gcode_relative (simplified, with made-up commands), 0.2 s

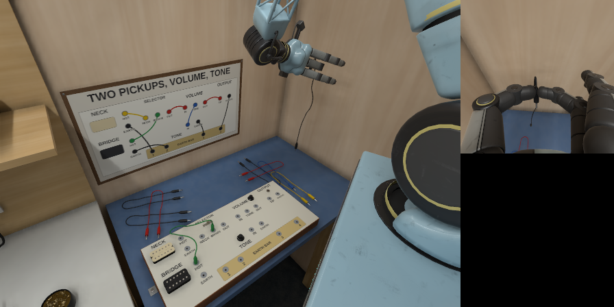R 421 -559 477, -31 -89 -35, -94 33 -1, 2, tips 0 -15 158, 30 93 177, 0 10 160, -30 92 177. Base. Camera 182 341 724, 44 -68 -59, -84 -55 2

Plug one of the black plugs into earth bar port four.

G91 G1 X-0.8 Y1.6 Z-47.7 A0.0 B-0.1 C-4.6 S0.0
M100 (thumb) 0.0 2.8 -1.4
M100 (middle) 0.0 -3.6 -2.5
